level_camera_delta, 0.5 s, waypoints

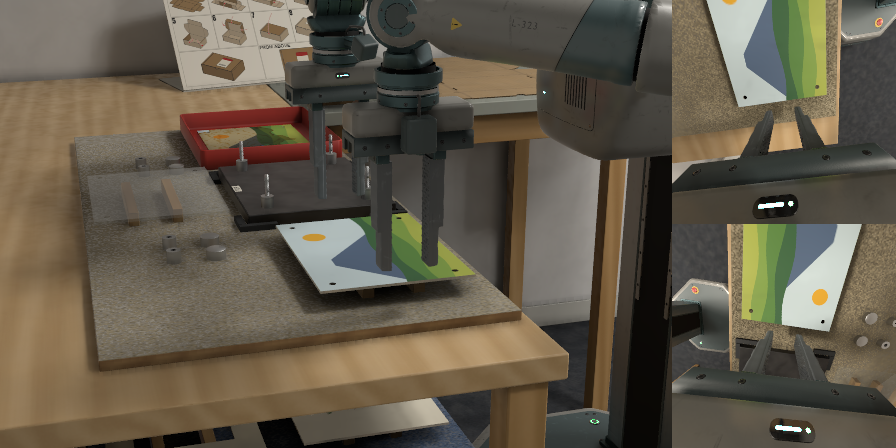R 0 377 1315, 1 100 0, -97 1 -26, 40. L 72 378 1046, 0 100 0, 97 0 26, 40. Base. Camera 452, 0 31 95, 100 1 0

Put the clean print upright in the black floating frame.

R499522499 L497523502 B500500500
